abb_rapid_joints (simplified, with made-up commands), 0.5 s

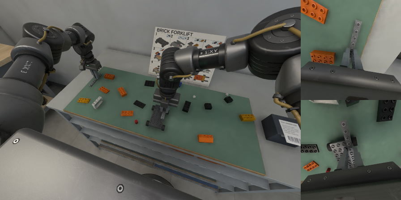R joints 105 -14 -119 86 -58 17 10, 469 71 69, 0 0 -100, 3 -100 0, 17. L joints 94 40 -129 41 -66 29 96, 598 576 38, 0 0 -100, -1 100 0, 9. Torso joints 773. Base. Head 19 52. Camera 121 25 582, 59 20 -78, 33 -94 0
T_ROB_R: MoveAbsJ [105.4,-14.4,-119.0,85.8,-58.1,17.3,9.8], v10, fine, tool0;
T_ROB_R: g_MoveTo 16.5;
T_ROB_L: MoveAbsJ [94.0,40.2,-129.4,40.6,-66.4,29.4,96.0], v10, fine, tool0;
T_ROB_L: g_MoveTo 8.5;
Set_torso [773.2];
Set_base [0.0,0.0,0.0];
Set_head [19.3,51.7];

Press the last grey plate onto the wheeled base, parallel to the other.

T_ROB_R: MoveAbsJ [107.7,-12.0,-117.9,88.4,-58.8,18.3,9.2], v30, fine, tool0;
T_ROB_L: MoveAbsJ [97.2,41.8,-127.9,45.3,-68.9,26.7,96.7], v40, fine, tool0;
T_ROB_L: g_MoveTo 0.0;
Set_base [0.1,0.0,0.0];
